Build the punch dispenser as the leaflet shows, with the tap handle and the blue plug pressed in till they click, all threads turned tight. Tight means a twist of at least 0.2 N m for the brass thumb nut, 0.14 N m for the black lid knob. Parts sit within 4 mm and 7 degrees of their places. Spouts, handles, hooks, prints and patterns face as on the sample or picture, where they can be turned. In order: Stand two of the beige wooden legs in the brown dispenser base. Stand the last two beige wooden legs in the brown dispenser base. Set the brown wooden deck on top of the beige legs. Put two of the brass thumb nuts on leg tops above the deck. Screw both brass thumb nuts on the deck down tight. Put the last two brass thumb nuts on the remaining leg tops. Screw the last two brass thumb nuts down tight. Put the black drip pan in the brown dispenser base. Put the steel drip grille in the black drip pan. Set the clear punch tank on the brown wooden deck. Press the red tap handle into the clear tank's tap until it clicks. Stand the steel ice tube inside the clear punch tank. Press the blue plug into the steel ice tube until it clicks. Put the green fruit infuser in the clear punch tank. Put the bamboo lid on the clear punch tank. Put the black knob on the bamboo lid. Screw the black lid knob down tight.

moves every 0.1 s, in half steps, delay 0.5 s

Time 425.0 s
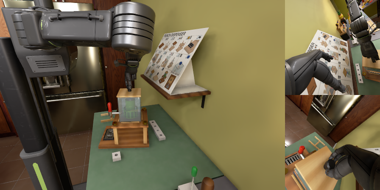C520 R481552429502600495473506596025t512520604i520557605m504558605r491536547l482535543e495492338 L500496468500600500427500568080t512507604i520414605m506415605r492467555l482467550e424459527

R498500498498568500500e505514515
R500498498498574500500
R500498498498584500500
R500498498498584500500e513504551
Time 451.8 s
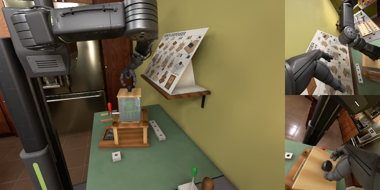C520 R481550430509600499402509519043t513511604i520567605m505567605r491534555l482533549e499483358 L501496468500600500427500568080t512507604i520414605m506415605r492467555l482467550e423459527

hold
R499514494t500506500i500495500m500495500e499496504
R498526491498500498500t500511500i500489500m500489500e498492512
R498524491t500503500i500499500m500499500e498494510
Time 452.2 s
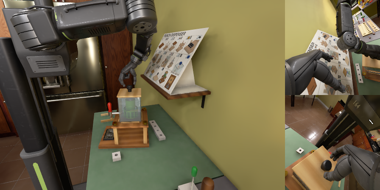C520 R481549430508600502402508482043t513511604i520567605m505567605r491534556l482533550e498477367 L500496468500600500427500568080t512507604i520414605m506415605r492467555l482467550e423459527

R499512494t501509498i500496499m500496499r500500498l500500499e499496506
R499502496500502500500t500499500i500497500m500497500r501500500l501500500
R498498498500508500500i500496500r500500501
R498498498500542500500t500499500i500501500m500501500r500500501
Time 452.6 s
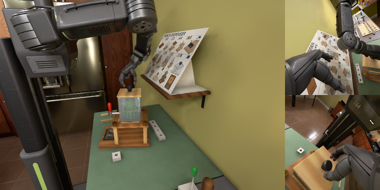C520 R481550429508600502402509482041t513512605i520566605m505566605r491534556l482533550e498477368 L501496468500600500427500568080t512507604i520414605m506415605r492467555l482467550e424459527

R498500498500582500500t501509499i500500499m500499499r500500499
R500500498502612500500t501515497i499496499m500495498r500500497l500500498
R498500498502624500500t502518496i499493499m499492498e494478426
R498498498502624500500t502515496i499493499m499491497
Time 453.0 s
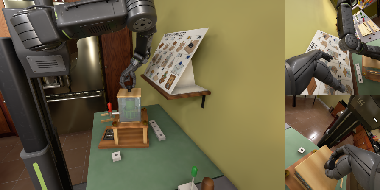C520 R481553429509600501402509482028t513519604i520560605m505561605r492534555l482533549e498476369 L501496468500600500427500568080t512507604i520414605m506415605r492467555l482467550e423459527

R498498500502618500500t503516496i499491498m499490497r500500498l500500498
R500498500502610500500r500500498e484456464
R500498500502600500500r500500498l501500498e483452481
R500498500502588500500r500500498l501501498e481442503
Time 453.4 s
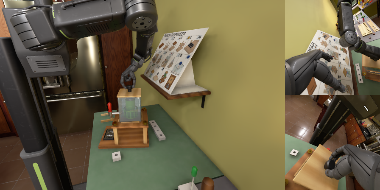C520 R481553429509600498402510518027t512520604i520559605m506560605r492534555l483533549e498475362 L501496468500600500427500568080t512507604i520414605m506415605r492467555l482467550e423459527

R500498498502580500500e477430526
R498498498502572500500r500500498l500500498e483448525
R496500497500566500500
R498500498500564500500
